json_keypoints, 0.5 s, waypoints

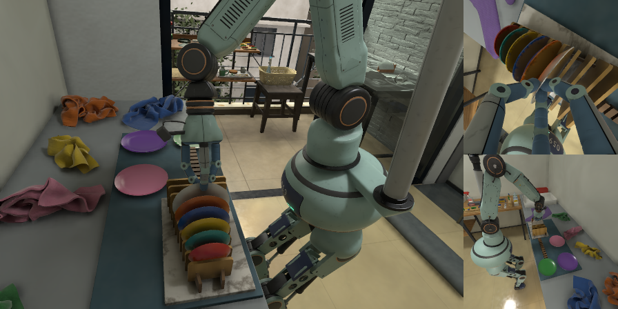R 352 145 160, -1 42 -91, -4 -91 -42, 0, tips 0 -10 145, 6 3 146, -4 3 146. Base. Camera 440 627 548, -24 -81 -53, -97 23 9
{"arm": {"points": [353.4, 94.6, 269.4, 352.5, 153.8, 164.5, 351.7, 135.6, 156.2], "thumb": [0.0, -10.1, 145.4], "index": [6.2, 3.5, 146.0], "middle": [-4.2, 3.5, 146.5]}, "base": [0.0, 0.0, 0.000]}

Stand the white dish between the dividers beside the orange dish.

{"arm": {"points": [353.6, 95.5, 269.5, 353.1, 165.4, 169.5, 351.4, 126.0, 151.4], "thumb": [0.0, -21.2, 147.0], "index": [17.8, 9.9, 147.3], "middle": [-16.3, 9.5, 146.4]}, "base": [-0.2, -0.1, 0.000]}
